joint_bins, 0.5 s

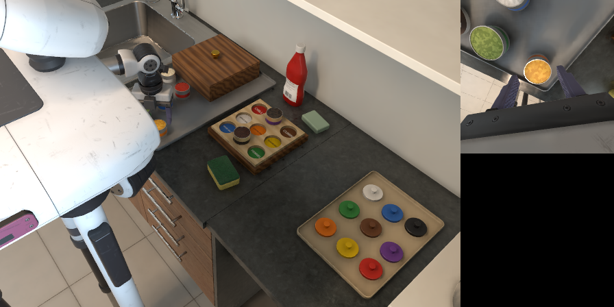R joints -116 95 89 130 86 88 121, 470 285 68, 0 0 -100, 71 -70 0, 68. Torso joints 634. Base. Camera 52 -574 951, 43 51 -75, 77 -63 1

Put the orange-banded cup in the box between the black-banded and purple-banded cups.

128 124 137 129 136 124 127 157 128 128 128 128
